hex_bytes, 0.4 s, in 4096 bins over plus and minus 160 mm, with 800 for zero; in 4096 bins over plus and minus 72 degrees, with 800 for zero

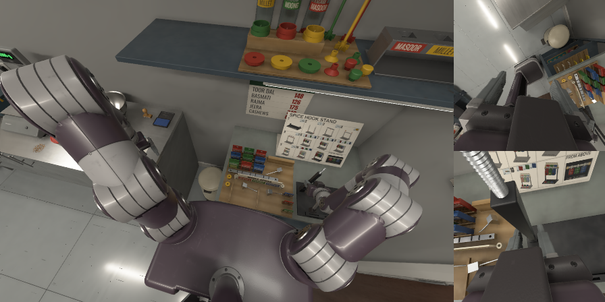R 443 840 326, 13 70 70, 98 1 -18, 34. L -336 587 334, -1 100 1, 81 0 59, 94. Base. Camera 979, 0 85 53, 100 0 0

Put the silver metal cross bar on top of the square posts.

7BE7C259E7D878D7A9B1D801805800800800800000800800800
